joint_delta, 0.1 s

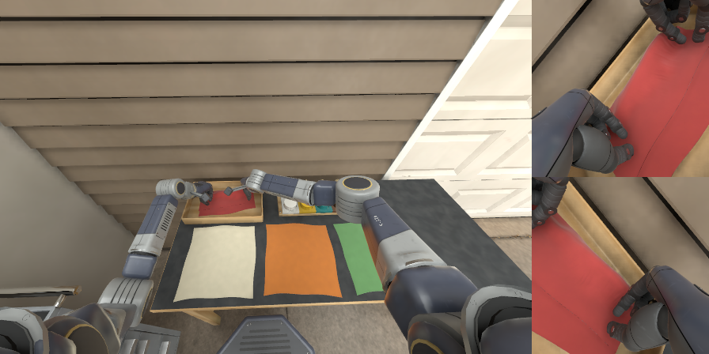R joints 0 70 -99 50 50 -42 51, 624 61 25, 0 0 -100, 94 34 0, 1, tips 15 35 125, 16 58 126, 6 44 74, -10 40 66, -22 39 59. L joints 36 36 -43 70 35 -61 -19, 603 237 23, 0 0 -100, -94 35 0, 0, tips 15 -36 125, 16 -59 125, 6 -44 75, -10 -41 66, -21 -39 59. Torso joints 610. Base. Camera 115 -2 673, 69 -3 -72, -4 -100 0

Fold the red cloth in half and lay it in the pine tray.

R498497500495499503499501t500500500i500500500m500500500r500500500l501500500 L500497500499499503498499i500500500m500501499r500500500l500500500 B500500500
